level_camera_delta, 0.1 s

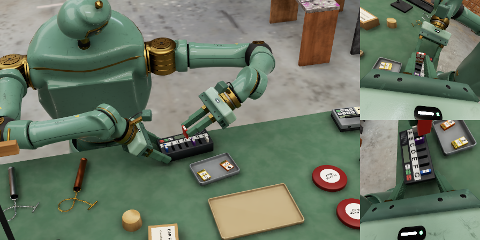R -91 920 992, 67 71 21, 30 0 -95, 70. L -12 838 987, -83 45 -34, -43 -10 90, 21. Camera 1801, -3 63 77, 100 4 0

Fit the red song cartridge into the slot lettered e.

R500500500500500500489 L491510505485512509479
